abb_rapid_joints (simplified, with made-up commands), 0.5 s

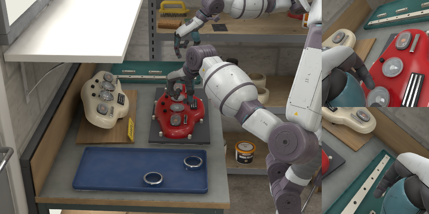R joints -11 52 8 129 41 -61 17, 464 -390 120, 0 0 -100, 98 18 0, 23, tips 21 28 153, 23 88 155, 8 54 93. L joints 26 30 -42 125 25 -74 12, 482 4 85, 1 0 -100, -74 67 0, 16, tips 24 -31 133, 26 -81 135, 9 -54 93. Torso joints 539. Base. Camera 451 1592 925, 6 -88 -48, -100 -6 -1
T_ROB_R: MoveAbsJ [-10.5,52.4,8.4,128.5,40.8,-61.0,17.0], v10, fine, tool0;
T_ROB_R: g_MoveTo 22.9;
T_ROB_R: Set_thumb [21.3,27.8,153.1];
T_ROB_R: Set_index [22.5,87.6,154.7];
T_ROB_R: Set_middle [8.4,54.5,92.9];
T_ROB_L: MoveAbsJ [26.1,30.2,-42.3,125.2,24.5,-74.0,12.3], v10, fine, tool0;
T_ROB_L: g_MoveTo 16.4;
T_ROB_L: Set_thumb [23.8,-31.1,133.2];
T_ROB_L: Set_index [25.8,-81.5,135.2];
T_ROB_L: Set_middle [8.6,-54.3,92.7];
Set_torso [538.9];
Set_base [0.0,0.0,0.0];

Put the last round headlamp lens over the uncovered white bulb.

T_ROB_R: g_MoveTo 23.2;
T_ROB_R: Set_thumb [21.1,28.1,153.3];
T_ROB_R: Set_index [22.3,88.0,154.7];
T_ROB_R: Set_middle [8.4,55.1,92.8];
T_ROB_L: MoveAbsJ [31.9,35.3,-45.8,122.3,43.5,-68.3,-7.0], v50, fine, tool0;
T_ROB_L: g_MoveTo 5.3;
T_ROB_L: Set_thumb [24.0,-38.1,133.3];
T_ROB_L: Set_index [27.3,-71.9,135.3];
T_ROB_L: Set_middle [8.6,-54.8,92.9];
Set_base [0.1,0.1,0.0];
